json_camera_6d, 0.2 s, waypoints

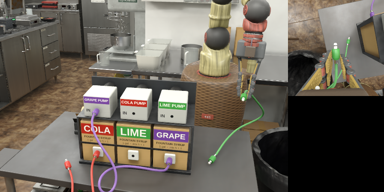R 359 -16 1096, -5 96 27, -93 -15 34, 20. Base. Camera 697, 0 -93 -38
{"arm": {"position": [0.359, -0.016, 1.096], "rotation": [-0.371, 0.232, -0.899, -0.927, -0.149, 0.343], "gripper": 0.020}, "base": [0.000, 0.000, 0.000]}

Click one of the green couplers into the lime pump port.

{"arm": {"position": [0.353, -0.015, 1.079], "rotation": [-0.517, 0.200, -0.832, -0.853, -0.204, 0.481], "gripper": 0.000}, "base": [0.000, 0.000, 0.000]}
